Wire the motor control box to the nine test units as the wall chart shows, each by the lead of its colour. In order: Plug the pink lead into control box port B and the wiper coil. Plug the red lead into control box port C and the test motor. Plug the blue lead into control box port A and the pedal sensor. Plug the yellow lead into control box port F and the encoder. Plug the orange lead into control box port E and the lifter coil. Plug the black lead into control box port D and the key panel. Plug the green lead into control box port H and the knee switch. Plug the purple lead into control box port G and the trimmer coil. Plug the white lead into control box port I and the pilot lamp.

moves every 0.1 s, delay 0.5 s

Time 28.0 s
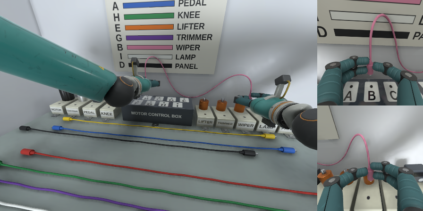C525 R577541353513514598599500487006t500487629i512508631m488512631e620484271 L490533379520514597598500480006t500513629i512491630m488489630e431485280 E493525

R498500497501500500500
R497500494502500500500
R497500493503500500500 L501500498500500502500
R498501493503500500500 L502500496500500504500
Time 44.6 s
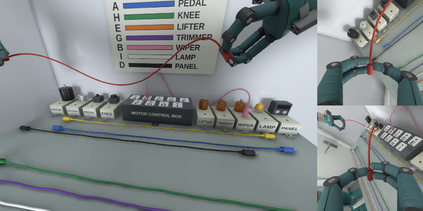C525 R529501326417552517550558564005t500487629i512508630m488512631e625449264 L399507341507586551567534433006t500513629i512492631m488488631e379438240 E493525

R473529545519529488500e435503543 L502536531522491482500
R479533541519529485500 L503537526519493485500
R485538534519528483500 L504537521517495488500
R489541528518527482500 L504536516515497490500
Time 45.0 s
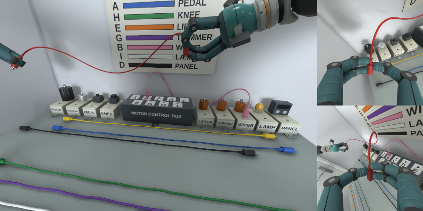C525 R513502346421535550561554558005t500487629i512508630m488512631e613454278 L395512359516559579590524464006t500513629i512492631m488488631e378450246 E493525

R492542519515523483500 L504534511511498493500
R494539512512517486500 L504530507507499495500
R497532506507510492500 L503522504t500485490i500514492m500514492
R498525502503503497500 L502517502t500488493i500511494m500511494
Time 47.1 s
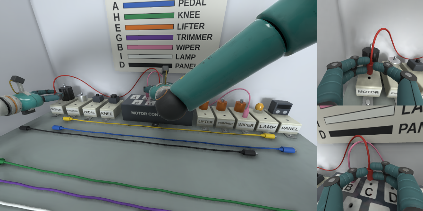C525 R501537374489512599599500511006t500487630i512508631m488512631e560480297 L397544377516513598599495484006t500513629i512492631m488488631e393490261 E493525

R500505500 L500506500t500485491i500513492m500513493
R500505499500500499500t500514491i500489493m500487493 Lt500484490i500515491m500515492
Rt500516490i500487493m500486492 Lt500483489i500515490m500515491
R500503500t500517488i500486491m500485491
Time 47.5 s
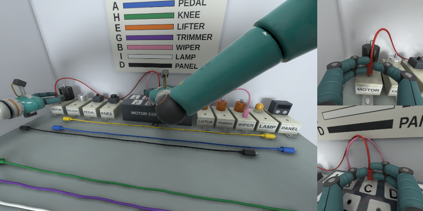C525 R502540374489512599599500511006t500487630i512508631m488512631e560482296 L397547377516513598599495484006t500513629i512492631m488488631e395493261 E493525

Rt500518487i500485491m500484490
R500504500 L501504500
R500507500 L501507500
R500510500 L500510500
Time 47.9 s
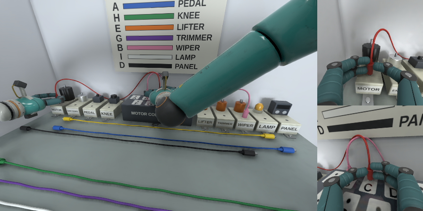C525 R502540374489511599599500511006t500487630i512508631m488512631e559484296 L397547378516512598599495484006t500513629i512492631m488488631e396494262 E493525

R500513500 L501512500
R500516500 L501514500
L501514500
hold
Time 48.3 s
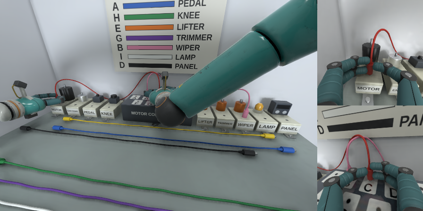C525 R501540375489511599599500511006t500487630i512508631m488512631e559484296 L397548378516512598599495484006t500513629i512492631m488488631e396494262 E493525

R500507500 L500507500
R500503500 L500503500
R500500500 L500501501
R500499500 L500500501
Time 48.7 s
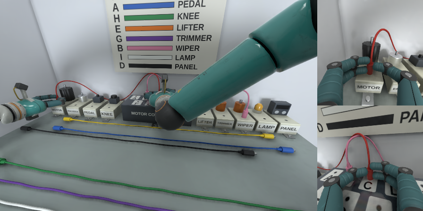C525 R501542375490510599599500510005t500487630i512507631m488512631e558486296 L397549378516512598599496484006t500513629i512492631m488488631e398497263 E493525

R500498500 L500499500
hold
Rt500515490i500488492m500486492
Rt500514491i500489493m500487493
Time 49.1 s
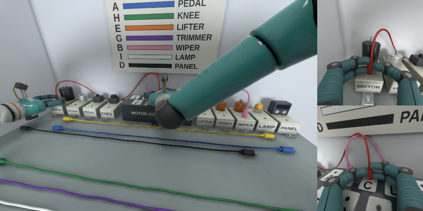C525 R501542374489511599599500511005t500487630i512507631m488512631e559485296 L397549378516513598599496484006t500513629i512492631m488488631e396495262 E493525

R500499500t500515491i500488493 L500500500i500515491
R500500500t500510493i500494495m500491495 L500501500t500488493i500509494m500510494
Rt500501497i500504498m500500497 Lt500499498i500498498m500501498
R500501500t500494499i500511499m500507499 Lt500506500i500490499m500494499
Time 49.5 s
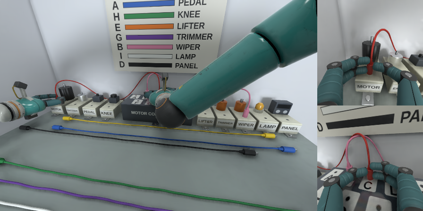C525 R502541374489512599599499511005t500487630i512507631m488512631e559484296 L397549377516513598599496484006t500513629i512492631m488488631e395494261 E493525

Rt500492500i500512500m500508499 L500502500t500507501i500489500m500493500
Rt500492501m500508500 Lt500508502i500490501m500493500
R500505498t500496501i500504501m500504501 Lt500505501i500495501m500496501
R501502492t500499500m500501500 L500502496t500501500m500499500
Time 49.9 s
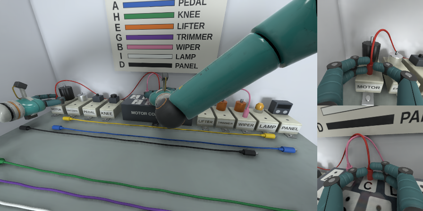C525 R502541374489511599599499511006t500487630i512508630m488512631e559484296 L397549377516513598599496484007t500513629i512491631m488488631e396495261 E493525

R503499484t500501500 L499500492
R505493473498498501500m500499500 L497498486
R507488465496495501500 L497497482
R513482462489487502500 L497494480
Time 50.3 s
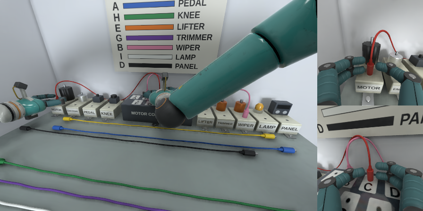C525 R501541374489511599599499511023t500479629i512519630m488520630e559484296 L397549377516513598599496484023t500521630i512481631m488481631e396495262 E493525

R518480461481479504500 L498492479499500500500
R524478462478474504500 L499488479493500500500
R527482462478471503500 L501485479487500500500
R530486463480471502500 L502483479484501501500
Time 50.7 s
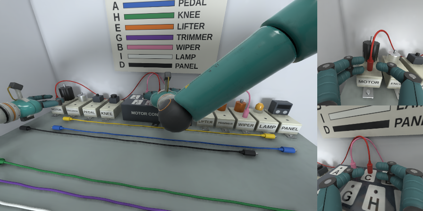C525 R503539366487513598599501513022t500480629i512519631m488520630e563482296 L396548373516513598599496484023t500521630i512481631m488481631e392493259 E493525

R531489464481471501500 L503485479482502502500
R534492467483472499500 L504485479482505504500
R537495469485472497500 L505485479482508506500
R543498470487472494500 L506487478482511509500
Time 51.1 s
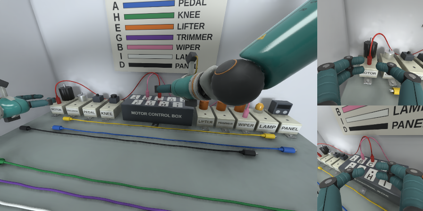C525 R512530347453539579588514545022t500480629i512519631m488519630e594458290 L395543363516522596599494485023t500520630i512481631m488481631e380481250 E493525

R551501471490472490500 L508488477481516513500
R553504474493473487500 L508492478481520517500
R550507479495477484500 L508497481482523520500
R547509484497481482500 L511502486484525521500
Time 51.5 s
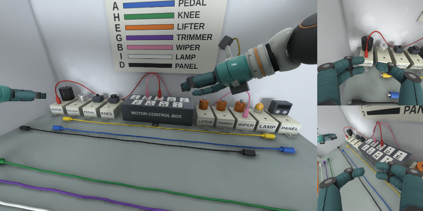C525 R523527333430553548568527569022t500480629i512519631m488519630e613451277 L397537355519544588598495481023t500520630i512481631m488481631e376468245 E493525

R544511489499484480500 L513506491485525521500
R542513492501486478500 L514509495485525521500
R540514494501488477500 L514511499486525521500
R539515495501490477500e496491502 L513514501487525520500
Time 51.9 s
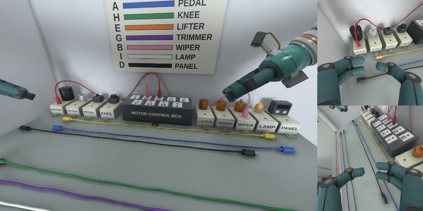C525 R543528321428568512542528586022t500480629i512519631m488519630e627453263 L400534345526570567590508457023t500520630i512481631m488481631e373458240 E493525

R537516497501491476500 L511517504487526520500
R536517499502492475500 L510517506486526520500
R536520500501494475500 L509519506486526520500
R533521502501494476500 L508517506488525518500
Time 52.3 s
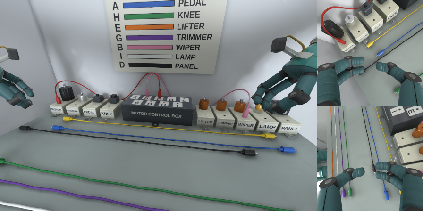C525 R564533315453588498527517595022t500480629i512519631m488519630e628449260 L406538340519591537558520421023t500520630i512481631m488481631e380456250 E493525

R527521504501495478500 L506516506490522515500
R520520504501497482500 L504514505491518512500
R513517505501498487500 L503511503493513509500
R508512504501498492500e490501512 L502507502497508506500
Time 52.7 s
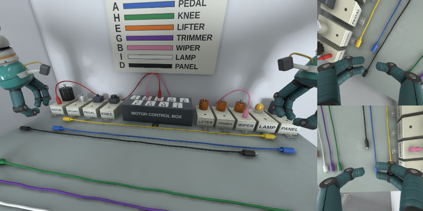C525 R579540314483598496520507598022t500480629i512519631m488519630e626448262 L410544341504599517523516404023t500520630i512481631m488481631e390459261 E493525

R503505502500499496500e494498506 L501503501499504503500
hold
hold
R500502499
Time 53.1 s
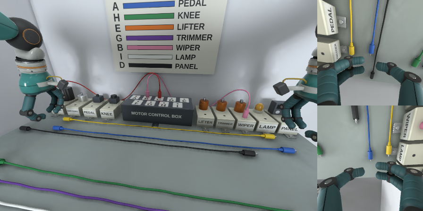C525 R590549316512599497515501599022t500480629i512519631m488519630e622449268 L412551343486599504490502401023t500520630i512481631m488481631e404465272 E493525

hold
hold
L499500497 B501501498
R500500500500499500500 L499500494500499500500 B503503496
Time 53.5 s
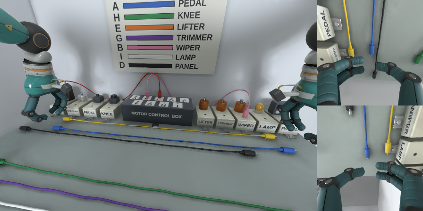C525 R592551317517598498514500599022t500480629i512519631m488519630e619449271 L412552344483598503485500401023t500520630i512481631m488481631e407467274 E493525

R500500500500498500500 L499500491500498500500 B506506493
R500500500500498500500 L499501488500498500500 B508508490
R501500500500498500500 L498501486500498499500 B509509488
R501500500500498500500 L499500486500497499500 B509509488
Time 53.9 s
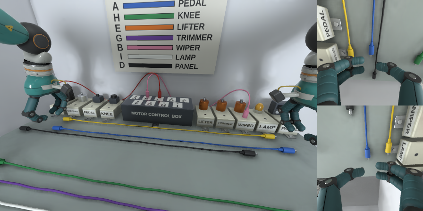C525 R592551317517598498514500599022t500480629i512519631m488519630e619449271 L412552343483598503485500401023t500520630i512481631m488481631e407466274 E493525

R501500500500498500500 L500500487 B508509489
R501500500500498500500 L500500489500498500500 B507508491
L500500492 B505505494
L500499496
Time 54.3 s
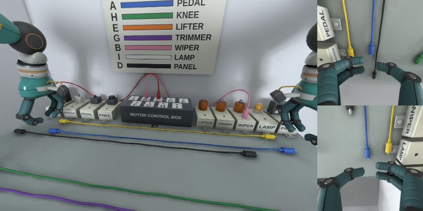C525 R592551317517598498512500599022t500480629i512519631m488519630e619449271 L412552339482598503487500401023t500520630i512481631m488481631e404464271 E493525

hold
L502499499
hold
L499501500
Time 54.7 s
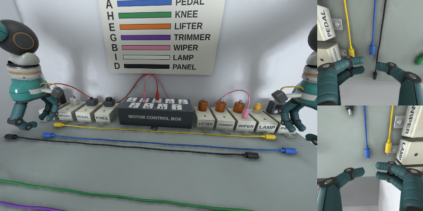C525 R592551317517598499509500600022t500480629i512519631m488519630e620449270 L412552334483598502491501400023t500520630i512481631m488481631e400462268 E493525

hold
hold
hold
R495505499 L504504499
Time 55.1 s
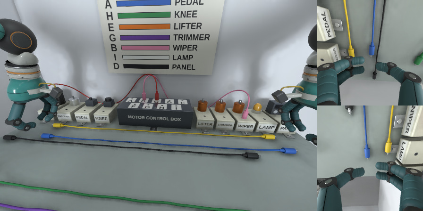C525 R592551317517599499509500600022t500480629i512519631m488519630e619449270 L412552333483598502491501400023t500520630i512481631m488481631e398461269 E493525

R489511498 L509509498
R485517498 L512515497
R485520499 L511517497
R489520499 L507517497499500500500
R495516499 L504514499
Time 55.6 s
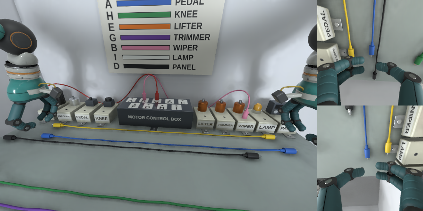C525 R592551317517599499509500600022t500480629i512519631m488519630e619450271 L412552333483598502491501400023t500520630i512481631m488481631e399461269 E493525

R499512499 L501510500
R500509500 L500509500
R500508500 L500508500
R500506500 L500506500
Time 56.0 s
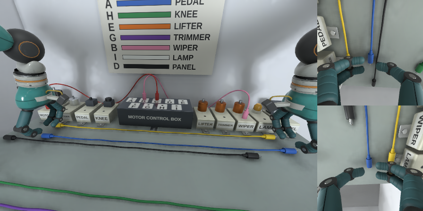C525 R586559316517598498509500600022t500480629i512519631m488519630e615454276 L416558332483598502491500400023t500520630i512481631m488481631e401465270 E493525

R500503500 L500503500
hold
hold
L500501500i500501500
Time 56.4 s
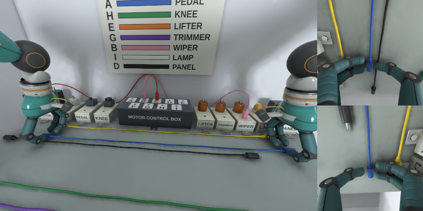C525 R586563316517598498509500600022t500480629i512519631m488519630e614456277 L417563332483599501491500400023t500520630i512481631m488481631e402467271 E493525

L500499500
Ri500501502 L502499500
L503499501t500500501
L502501501
L501502500
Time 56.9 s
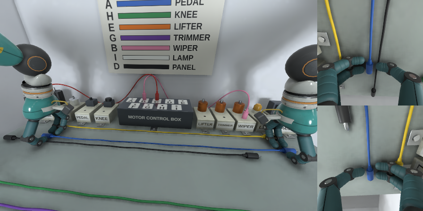C525 R586565316517599499509500600022t500480629i512519630m488519630e614457277 L417564332483599501491500400023t500520629i512481630m488481631e402468271 E493525

Ri500501502 L500503500
Ri500501502 Lt500500501
hold
Li500499500
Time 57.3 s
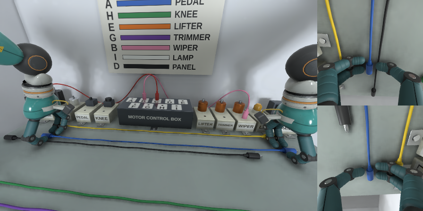C525 R586565316517599499509500600022t500480629i512519630m488519630e614457277 L417564332483599501491500400022t500520629i512481631m488481631e402468271 E493525

Rt500504500i500497502m500496500 Lt500496501i500504500m500504500
R500502500t500505500i500496501m500495500 Li500505500m500505500
Ri500496501m500495500 Lt500501500m500505500
Rt500503500i500495500m500495500 L500502501i500505500m500505500
Rt500503500i500496501m500495500 Li500505500m500505500
Rt500498500i500496501m500500501 Li500505500m500505500
Ri500496501m500501500 Li500505500m500505500
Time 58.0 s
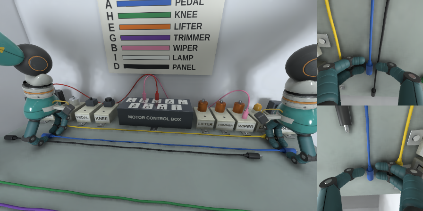C525 R586565316517599499509499600019t500482629i512518630m488518631e614457277 L417564331483599501491499400020t500519629i512483630m488482631e402468271 E493525

Ri500496501 Li500505500m500505500
Ri500496501 Li500505500m500505500
Ri500496501 Li500505501m500500499
Ri500496501 Li500505500m500499499
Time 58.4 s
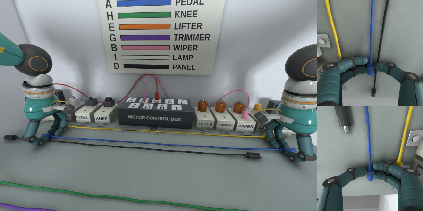C525 R586565316517599499509500600010t500485630i512513630m488513631e614457277 L417564332483599501491500400014t500520628i512489630m488488631e402468271 E493525

Rt500505499i500499500m500497499 Lt500495500i500502499m500503498
Rt500511494i500495497m500492496 Lt500488496i500506495m500509496
Rt500517490i500491494m500487493 Lt500482492i500511492m500514493
Rt500518489i500487493m500486492 Lt500481490i500513491m500515491
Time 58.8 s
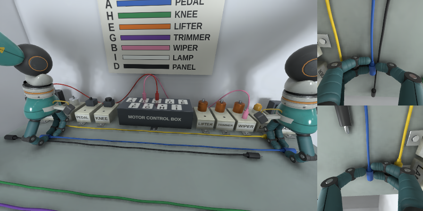C525 R586565316517599499509500600012t500483630i512509630m488514631e614457277 L417564332483599501491500400010t500520628i512493630m488492631e402468271 E493525

Ri500487493 Lm500516491
Rm500486492 Li500514491
Lt500482489m500517490
hold
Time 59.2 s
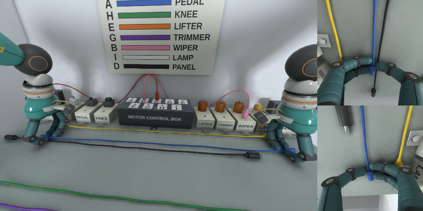C525 R586565316517599499509500600008t500485629i512507629m488513630e614457278 L417564332483599501491500400007t500518628i512495630m488492630e402468271 E493525

hold
hold
hold
hold
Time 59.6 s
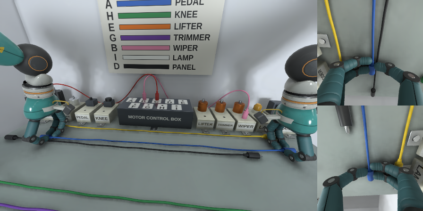C525 R586565316517599499509500600006t500487628i512508629m488513630e614457278 L417564331483599501491500400006t500517629i512496630m488493631e402468271 E493525

hold
R498494499 L499497501
R494485498500499502500 L498490500501501501500
R483476496503498508500t500515491i500487493m500486493 L493480498503502505500
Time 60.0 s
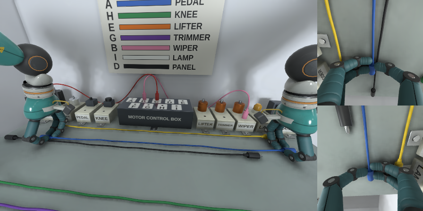C525 R586565316517599499509500600006t500487628i512508629m488513630e614457278 L417564331483599501491500400005t500517629i512496630m488493631e402468271 E493525

R472473492506497514500t500511494i500490495m500489495 L487474494505503510500t500481488i500514490m500518489
R459474491508495520500e515487481 L477471490507505513500
R449477491508493524500t500513492i500489494m500488494e513491483 L469470487507508513500
R442480492508492527500t500515491i500487493m500487493e511498487 L464471484506509509500
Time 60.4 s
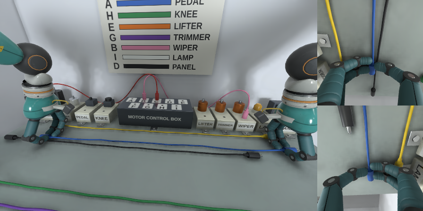C525 R584562315516599499508500600006t500487629i512508630m488512630e615455276 L417562331482598502490500400005t500517629i512496631m488493632e401466271 E493525

R440482494508492528500t500516490i500486492m500485492 L462470484504509504500e472473468
R440485495508492528500t500517489i500485491m500485491 L460472483501507498500
R439484499507492529500 L461469485499505493500
R439486502505493529500 L474469488497501487500
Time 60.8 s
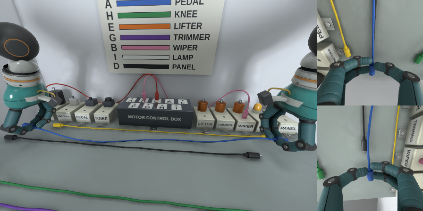C525 R570552313493599508503492600006t500487629i512508630m488512631e620450270 L409551329469594511484507402005t500517629i512496631m488493632e398458268 E493525

R439485508503496528500 L491468494495498482500
R441483513502500527500 L513473501496492476500
R444483518501504525500 L530483505497487472500
R450485521500508522500 L536493509498482471500
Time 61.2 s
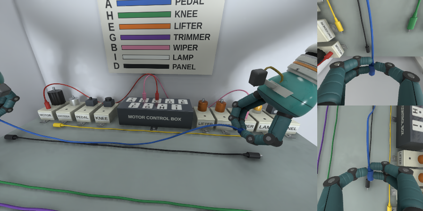C525 R540543310448584516497479598006t500487629i512508630m488512631e623453268 L391536321470593520472511405005t500517630i512496631m488493632e382445249 E493525

R455486522499512520500 L534500513500479471500
R459489524498516517500 L531506515503477472500e497512501
R463491525498519514500 L528509517506475474500
R468494525499521512500 L526511518509474475500
